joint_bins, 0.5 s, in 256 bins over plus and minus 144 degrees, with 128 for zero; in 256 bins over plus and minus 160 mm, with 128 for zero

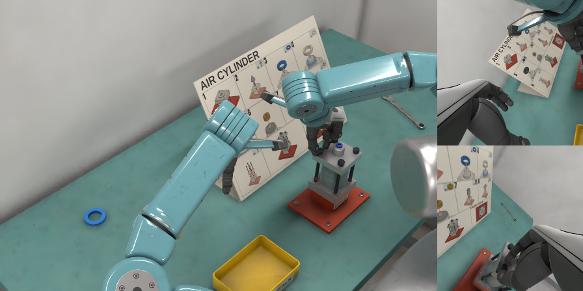R joints 145 -1 -116 77 114 -108 143, 535 -68 171, 0 0 -100, 17 -99 0, 8, tips 15 29 124, 15 62 125, 6 43 73. L joints 129 52 -77 113 88 -87 47, 526 191 231, 0 0 -100, -96 27 0, 63, tips 15 -8 125, 21 -86 126, 4 -86 126. Torso joints 150. Base. Camera -159 617 1005, 64 -40 -66, -52 -85 0

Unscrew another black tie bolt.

125 127 129 123 129 124 134 6 128 131 128 129 127 128 128 128 128 128 128 128 128 128 128 128 169 128 128 128 128 128 128 128 128 128 128 128 128 128
